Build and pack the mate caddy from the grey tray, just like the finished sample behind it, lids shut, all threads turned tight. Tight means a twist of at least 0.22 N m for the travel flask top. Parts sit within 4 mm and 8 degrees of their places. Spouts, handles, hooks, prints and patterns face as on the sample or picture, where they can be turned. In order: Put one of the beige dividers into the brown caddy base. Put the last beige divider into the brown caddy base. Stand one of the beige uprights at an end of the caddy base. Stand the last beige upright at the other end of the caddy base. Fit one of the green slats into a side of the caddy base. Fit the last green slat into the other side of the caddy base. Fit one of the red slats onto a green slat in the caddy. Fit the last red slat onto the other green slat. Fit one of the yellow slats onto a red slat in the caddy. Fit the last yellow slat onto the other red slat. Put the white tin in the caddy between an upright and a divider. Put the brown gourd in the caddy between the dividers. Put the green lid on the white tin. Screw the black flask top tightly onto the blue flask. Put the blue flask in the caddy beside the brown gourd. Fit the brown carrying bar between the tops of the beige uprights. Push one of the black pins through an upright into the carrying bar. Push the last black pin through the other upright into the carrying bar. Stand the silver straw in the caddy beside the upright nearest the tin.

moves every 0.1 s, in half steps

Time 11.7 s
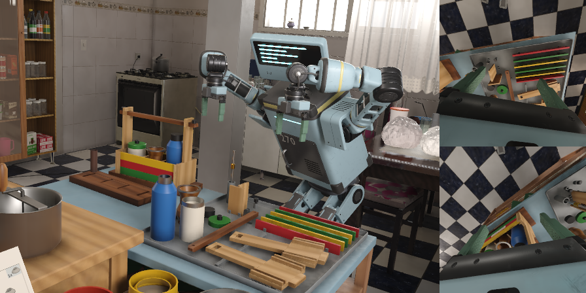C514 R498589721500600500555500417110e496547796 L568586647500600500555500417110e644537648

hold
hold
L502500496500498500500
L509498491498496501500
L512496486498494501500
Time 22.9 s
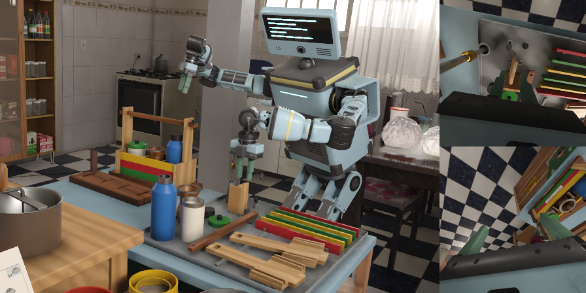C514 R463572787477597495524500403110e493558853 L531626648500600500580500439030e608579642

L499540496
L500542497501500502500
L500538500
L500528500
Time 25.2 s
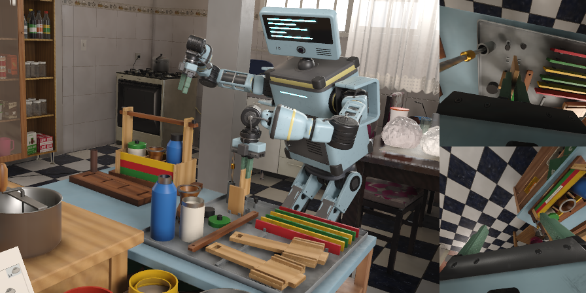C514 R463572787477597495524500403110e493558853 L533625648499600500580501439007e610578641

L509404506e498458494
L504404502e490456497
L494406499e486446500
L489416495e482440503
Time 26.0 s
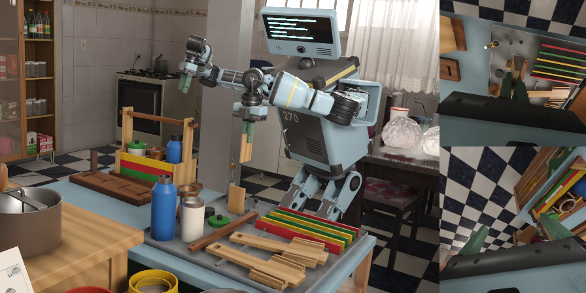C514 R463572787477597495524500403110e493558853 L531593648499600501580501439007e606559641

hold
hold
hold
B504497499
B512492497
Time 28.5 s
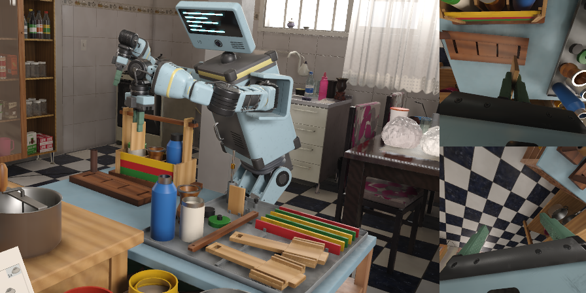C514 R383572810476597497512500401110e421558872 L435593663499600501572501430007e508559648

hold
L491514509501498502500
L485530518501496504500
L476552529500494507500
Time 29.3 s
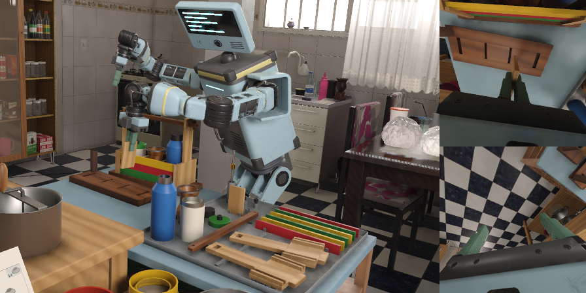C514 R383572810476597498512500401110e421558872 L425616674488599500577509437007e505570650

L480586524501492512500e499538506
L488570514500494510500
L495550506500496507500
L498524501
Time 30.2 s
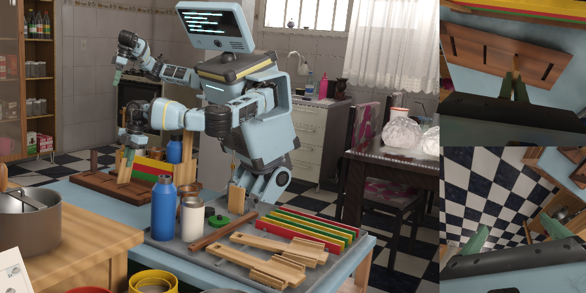C514 R383572810476597498512500401110e420558872 L423630677483598499580514441007e505578652

L499516498
L500518500
L502514499
L503508498
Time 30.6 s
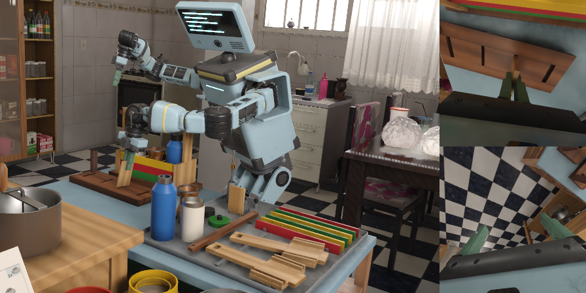C514 R383572810476597498512500401110e420558872 L422633677482598500580514441007e505580652

L507506495497498500500
L502506499491498491500
L495506506489498484500
L494502512487498482500
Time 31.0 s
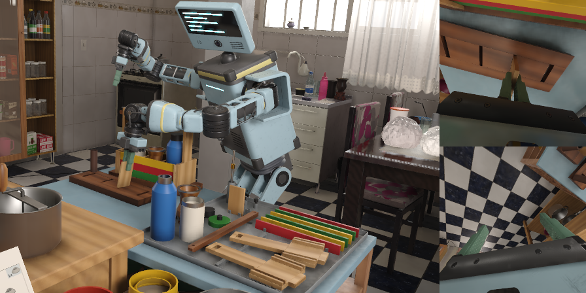C514 R383572810476597498512500401110e421558872 L422634677488599495581507442007e502579654

L496502512492500486500
L499504508500500490500
L498504504507500493500
L498508501510500493500
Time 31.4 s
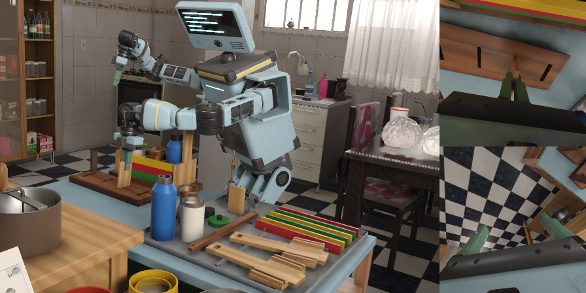C514 R383572810476597498512501401110e420558872 L421634678495600492582500442007e497578658

L497512500511500492500
L497518495510500493500
L497520495508500494500
hold
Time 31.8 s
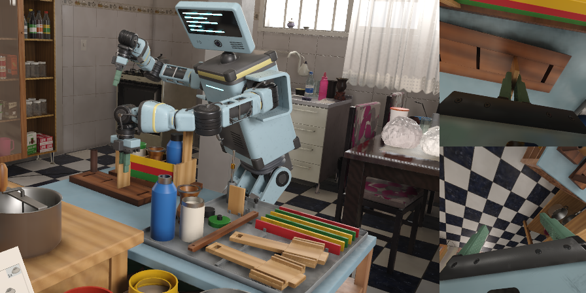C514 R383572810476597497512500401110e421558872 L420636677499600499582500442007e496579659

L500510500
hold
L500506500
L500506500
L500512500
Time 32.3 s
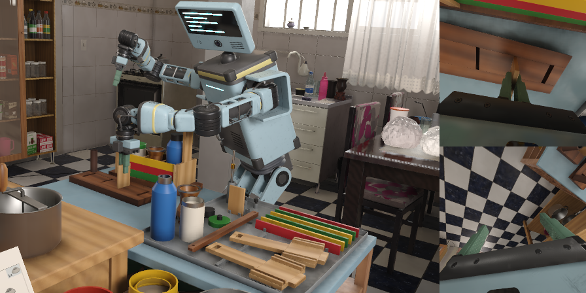C514 R383572810476597497512500401110e421558872 L420637677500600499582500442007e495580660

L500520500
L500524500502500499500
L503522500
L503520500
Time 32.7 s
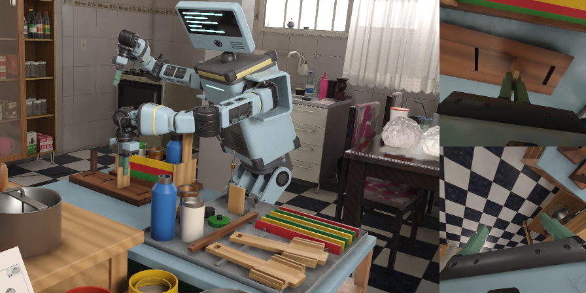C514 R383572810476597497512500401110e420558872 L420639677500600500582500442007e495581660

hold
L501512502
L501506502
L500504500
Le500494500
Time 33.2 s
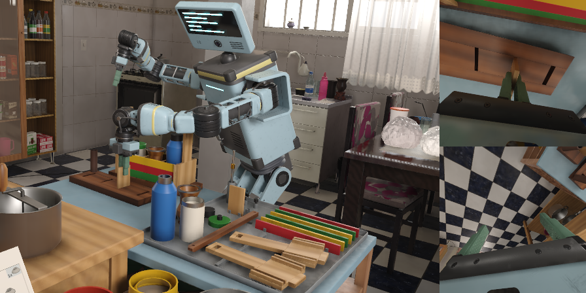C514 R383572810476597498512500401110e420558872 L420639677500600500582500442007e495581660

hold
hold
L501504502500500500517
hold
hold
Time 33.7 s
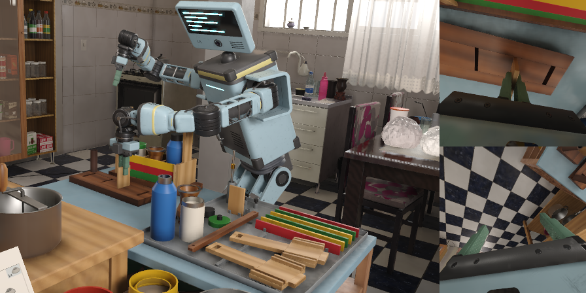C514 R383572810476597498512500401110e421558872 L420639677500600500582500442007e495580660

hold
L500504500
hold
hold
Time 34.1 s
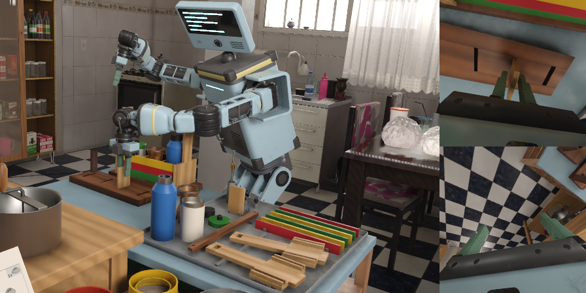C514 R383572810476597498512500401110e421558872 L420639677500600500582499442024e495580660

hold
hold
hold
L500484500500500500506
L499466498
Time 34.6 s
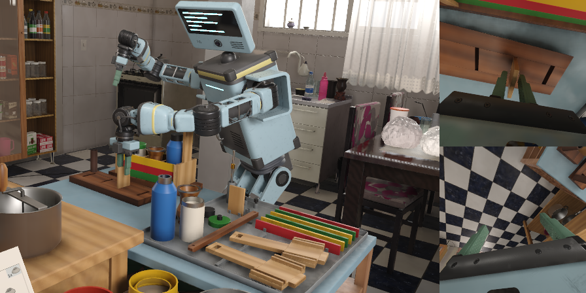C514 R383572810476597498512500401110e421558872 L420637677500600500582500442030e495580660

L499446498
L500434500500502500500
L509432496500510500500
L528442490499520498500
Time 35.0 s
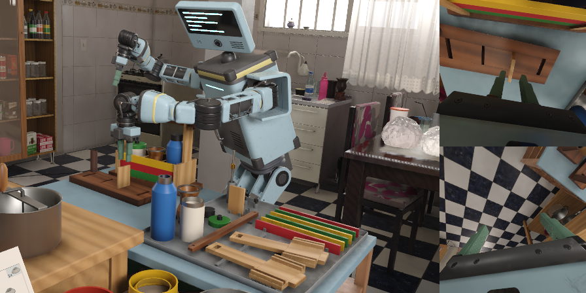C514 R383572810476597497512500401110e421558872 L422623676500600499578499438030e496574658

L552454480500528500500e544476459
L575464472500534500500e570482446
L591474466502536499500e581488445
L596482462502538499500
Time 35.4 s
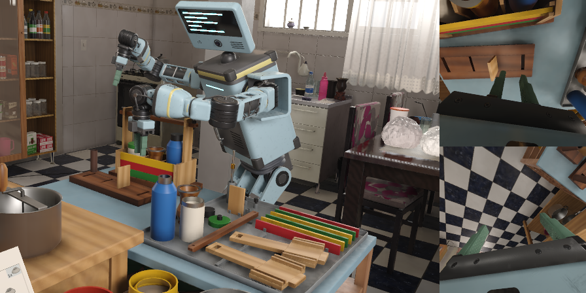C514 R383572810476597497512500401110e421558872 L438616670500600499560500420030e509570648

L597488461502538499500
L598490463502538499500
L597492464500538500500
L597494464499538498500
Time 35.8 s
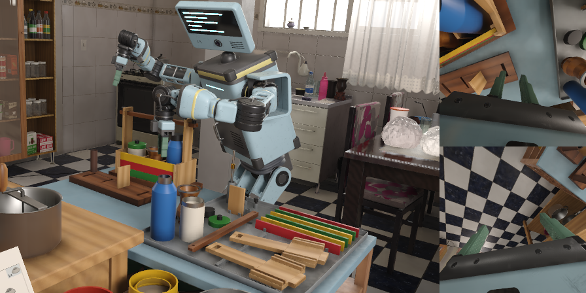C514 R383572810476597497512500401110e421558872 L460614661499600499535500406030e530569639

L598494463500536497500
L598494463502536499500
L598496463500538500500
L597498464499538498500
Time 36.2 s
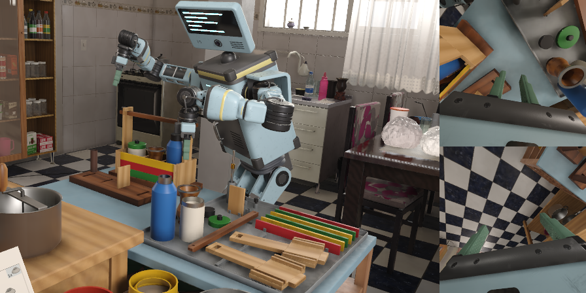C514 R383572810476597497512500401110e421558872 L481613653499600500507500400030e554567636

L597498464499538498500
L597500464502538499500
L598502463502536499500
L598506463500536500500
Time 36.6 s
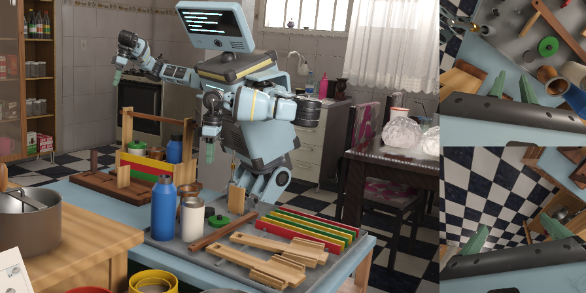C514 R383572810476597497512500401110e421558872 L503613645499600500479500402030e577563640

L596512462499538498500
L592518464499538498500e586486542
L580528471502534499500
L562536476500530500500
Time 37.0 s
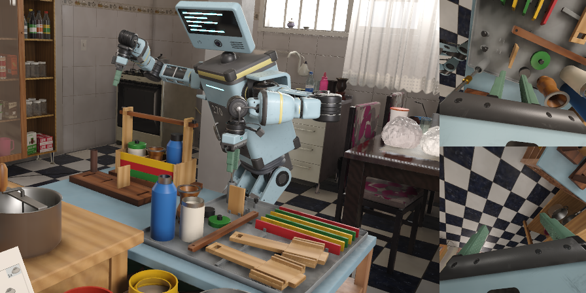C514 R383572810476597497512500401110e421558872 L521618638499600501454500411030e596559650

L538542485499524498500
L518542495500518500500
L508526497
L502508499500502500500
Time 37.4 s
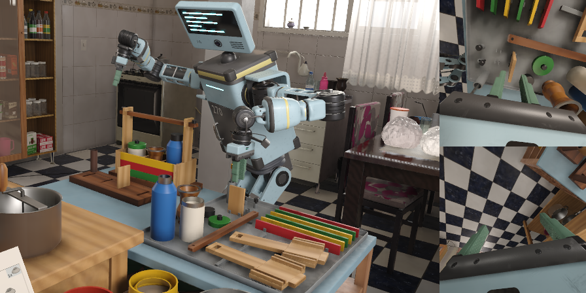C514 R383572810476597498512500401110e421558872 L525625637499600501445500417030e600558652

hold
hold
L500510500
L498522501
L500534503500500497500
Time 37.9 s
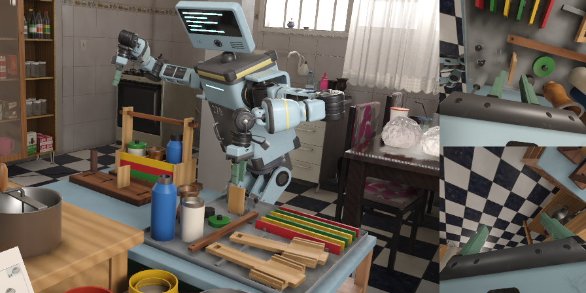C514 R383572810476597498512500401110e421558872 L525628637500600501445500417030e600558652

L500542503
L501542502
L500538500
L500530500
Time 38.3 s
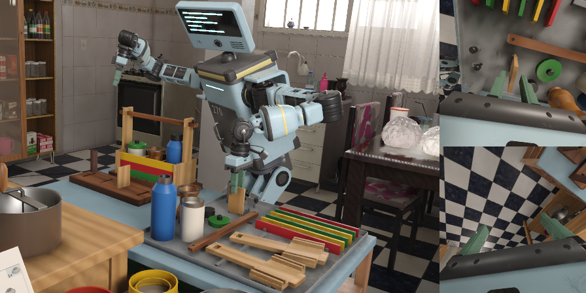C514 R383572810476597498512500401110e421558872 L525636637501600501445501417030e597559650

L500522500
L500510500
L500504500
hold
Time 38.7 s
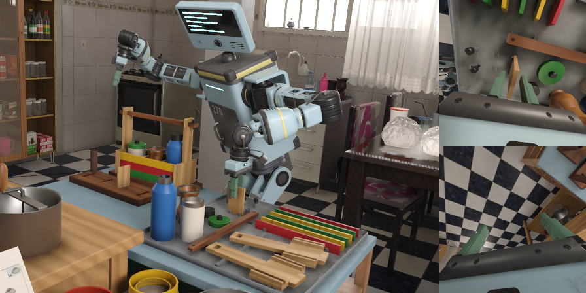C514 R383572810476597498512500401110e421558872 L525639637501600501445501417030e596559650

hold
L500500500500500500470
hold
hold
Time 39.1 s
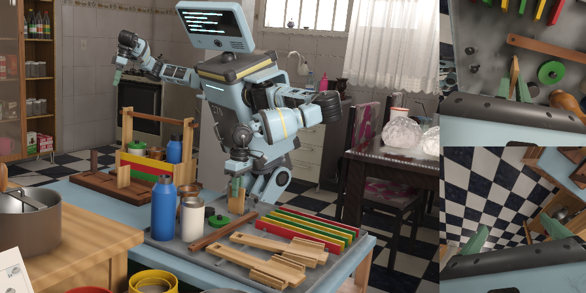C514 R383572810476597498512500401110e421558872 L525639637501600501445501417008e596559650

hold
hold
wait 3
L500484500
L500468500
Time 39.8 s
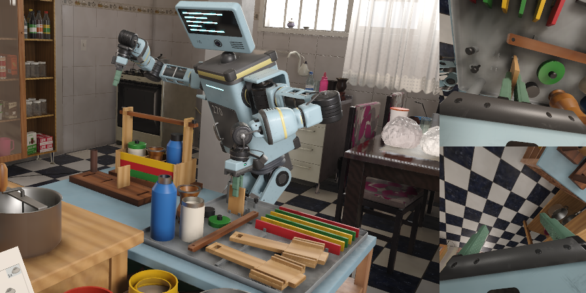C514 R383572810476597498512500401110e421558872 L525638637501600501445501417007e597559650

L494454502500506500500
L485444503498514501500
L461446510500520503500
L437456518500522503500
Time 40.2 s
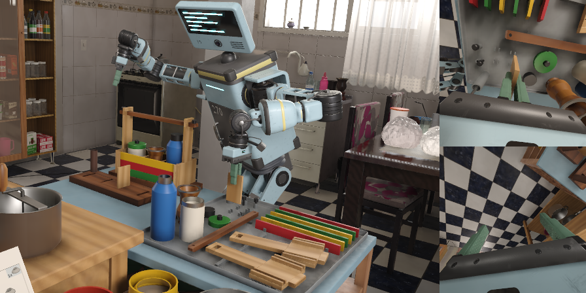C514 R383572810476597498512500401110e421558872 L523628638500600500439500420007e596559650

L415470525500526503500
L403480529501530504500
L397486531501532504500
L397490531501532504500
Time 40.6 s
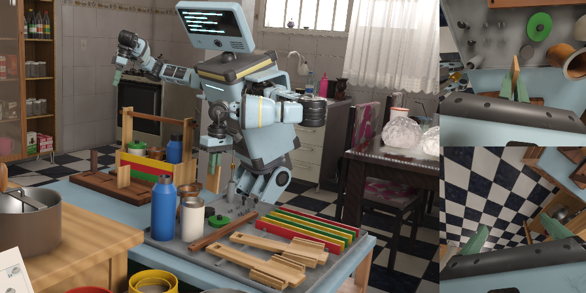C514 R383572810476597498512501401110e421558872 L504622644497600500424498435007e580564641

L395494532499530506500e400518472
L395494532499530506500
L399494530501530504500
L407498528501528504500
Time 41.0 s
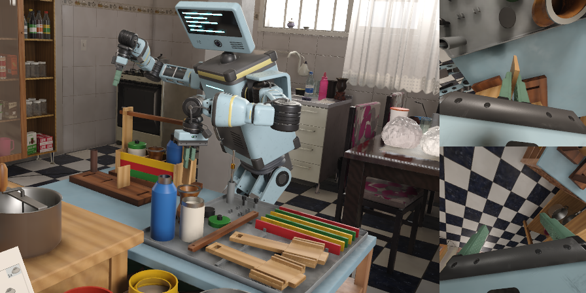C514 R383572810476597498512501401110e420558872 L478620651494600502410496457007e557567637

L428500523501522504500
L452500515502514503500
L476498507501508502500
hold
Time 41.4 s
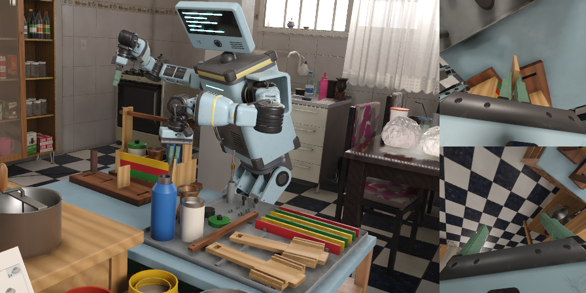C514 R383572810476597498512500401110e420558872 L467620655493600503405494468007e546569637

L500500500
hold
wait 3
L503500500
hold
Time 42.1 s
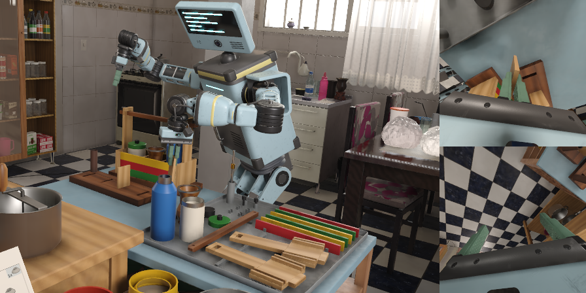C514 R383572810476597498512500401110e421558872 L467620655493600503405494469007e546569637

hold
hold
B499502498
B499507491
B498514481
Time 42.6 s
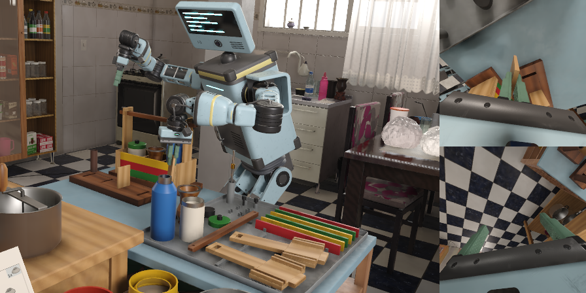C514 R384573812476597498510500401110e422558872 L466620655493600503405494470007e546569636

B498522471
B498527464
B498531460
B497532458
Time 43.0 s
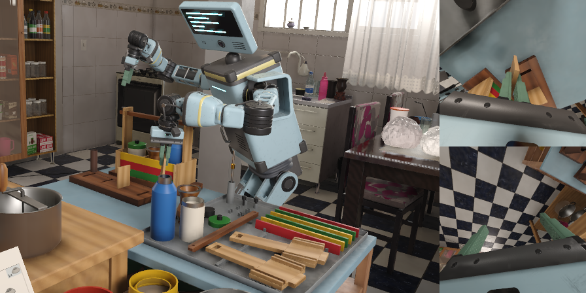C514 R395572817476597501499500400110e438558874 L458620652493600504402494481007e536569626

B497532458
L500500500 B498530460
B498526465
B498520473
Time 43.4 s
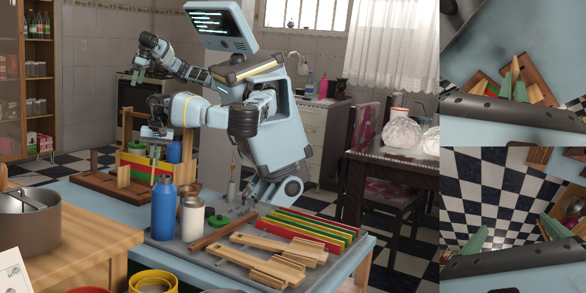C514 R406572822476597503488501401110e456558874 L450620651494600505400494493007e524569615

B499513482
B499506491
hold
hold
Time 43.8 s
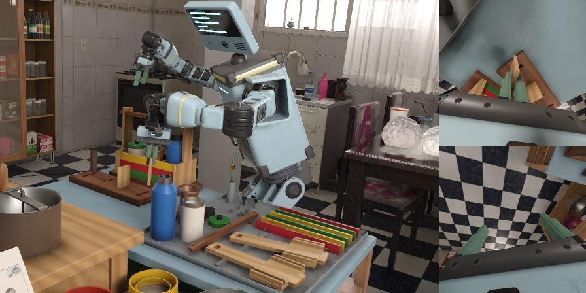C514 R409572823476597504485500401110e462558873 L449620651494600505400494495007e520569613

hold
hold
hold
hold
hold
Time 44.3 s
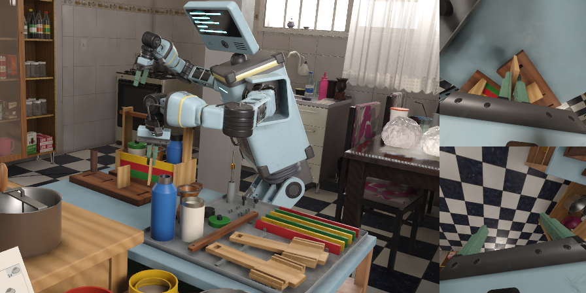C514 R409572823477597504486500401110e461558873 L449620651494600505400494495007e520569613

L485500493500504500500
L468500486501508502500
L444498483501514502500
L424498485501518502500
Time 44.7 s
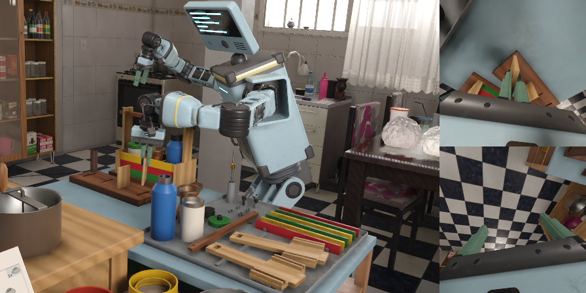C514 R409572823476597504486500401110e461558873 L442620649494600506400493501007e516570614

L409496496502522503500
L405494508501524504500
L407494524501524504500
L410494539501522504500e417492556
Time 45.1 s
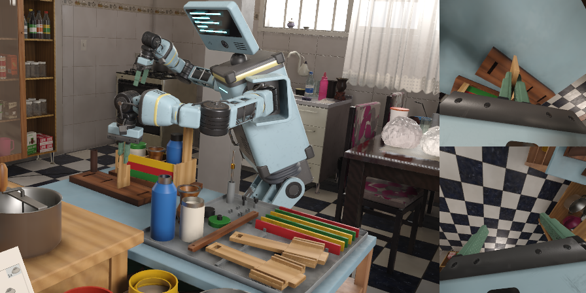C514 R409572823477597504485501401110e461558873 L422619650493599509402492518007e500571623

L418496553501522504500
L427496566502524503500
L439502577502524503500
L451506586502524503500
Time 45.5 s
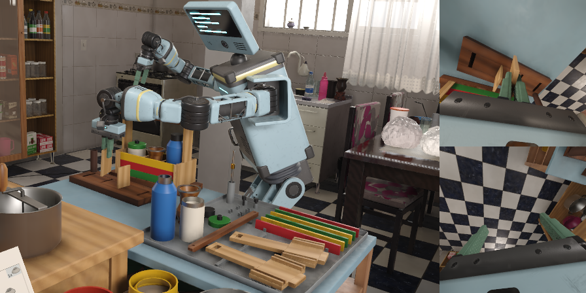C514 R409572823477597504485501401110e461558873 L406618664493599512407489535007e484570637

L466512590502522503500
L480520590502522503500
L495532577503520500500e480512534
L503540559503518500500
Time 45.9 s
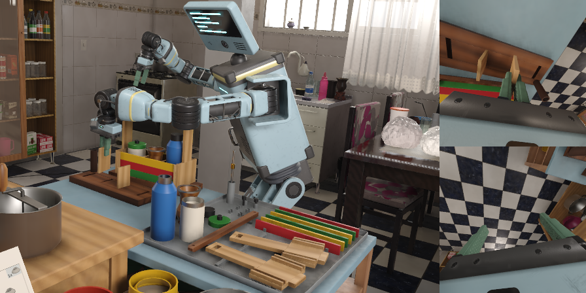C514 R409572823477597504485500401110e461558873 L401623683494599515414488550007e476573648

L504540537503514500500
L504538519501510502500
L502522506501506502500
hold
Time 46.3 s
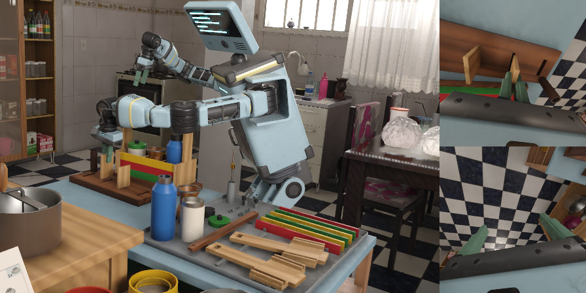C514 R409572823477597504486500401110e461558873 L402630688494599516419486557007e476577650

hold
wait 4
L498500501
hold
hold
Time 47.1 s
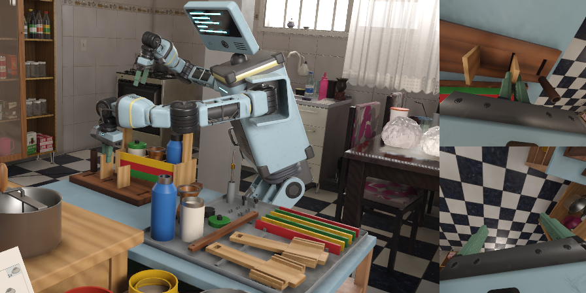C514 R409572823477597504485500401110e461558873 L401630688494599516419486557007e476577650

hold
L502508499
L503516500
L503518500
L500514500
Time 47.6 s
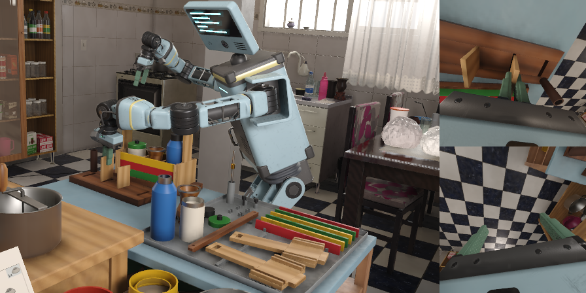C514 R409572823477597504485500401110e461558873 L402633688494598516419486557007e476578650

L503508498
L505506497497500500500
L499506498494500492500
L491506501489502484500
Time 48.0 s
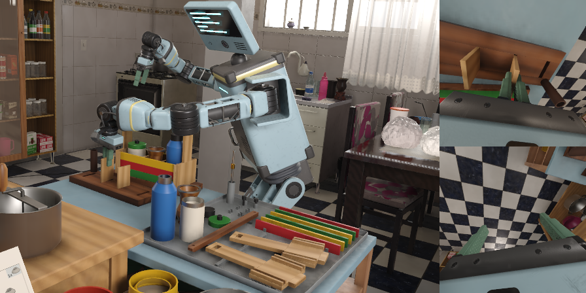C514 R409572823477597504485500401110e462558873 L402634688496599515419488557007e475578651

L487502502489502484500
L487502499489502488500
L492502499490500497500
L496504501491500504500
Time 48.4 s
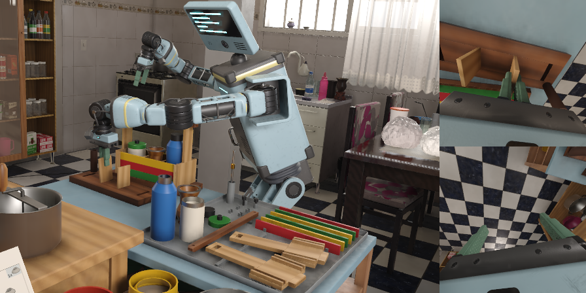C514 R409572824477597504485500401110e461558873 L400634689506600508419500559007e470576661

L500508503491500509500
L502512503490500510500
L503516505491500509500
L503516505493500505500
